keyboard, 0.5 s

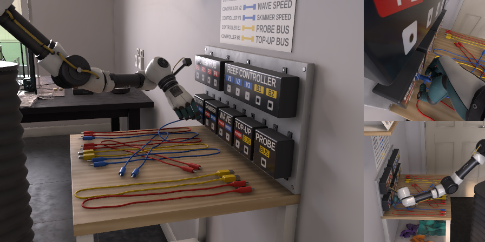R 54 323 1230, 46 88 15, 32 0 -95, 14, tips 17 27 106, 17 68 108, 6 43 72, -10 41 62, -21 39 56. Base. Camera 373, 0 26 97, 100 -1 0

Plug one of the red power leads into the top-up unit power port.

> a44 r33 s50 e3 middle 0 0 1 ring 0 0 2 little -1 0 3
